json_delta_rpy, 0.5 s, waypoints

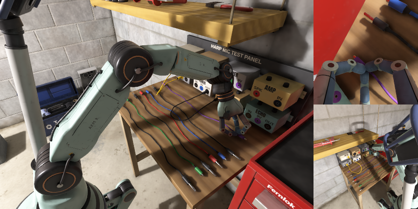R 592 -183 19, 3 -51 -86, -8 85 -51, 3, tips 0 -9 128, 9 2 132, -10 3 132. Base. Camera 96 -428 535, 40 70 -60, 84 -53 -6

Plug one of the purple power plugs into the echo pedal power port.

{"arm": {"position": {"x": -39.6, "y": -42.8, "z": 65.3}, "rotation": {"roll": -2.7, "pitch": 3.3, "yaw": 20.4}, "grip": 0.00, "thumb": {"thumb_x": 0.0, "thumb_y": 2.3, "thumb_z": 0.1}, "index": {"index_x": -11.0, "index_y": -3.2, "index_z": -6.6}, "middle": {"middle_x": 10.5, "middle_y": -3.1, "middle_z": -6.3}}}
